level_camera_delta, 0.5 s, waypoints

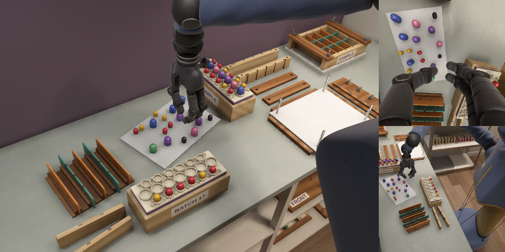R 18 715 805, 0 100 -2, 66 -1 -75, 18, tips 0 -21 177, 15 19 178, -15 20 179. Camera 866, 3 69 72, 100 -4 0

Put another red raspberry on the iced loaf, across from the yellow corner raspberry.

R463557577502519500501t500500500i500499500m500500500
